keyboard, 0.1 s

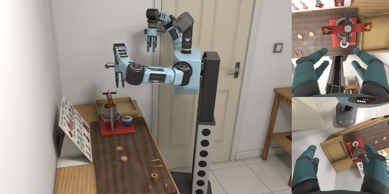R 45 441 1838, 0 100 0, -13 0 -99, 112, tips 19 -66 131, 19 66 131, -19 66 131, -19 -66 131. L -158 622 1636, -1 100 0, -14 0 99, 60, tips 19 38 131, 19 -38 131, -19 -38 131, -19 38 131. Base. Camera 967, 0 40 92, 100 -1 0

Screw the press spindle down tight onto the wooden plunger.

-
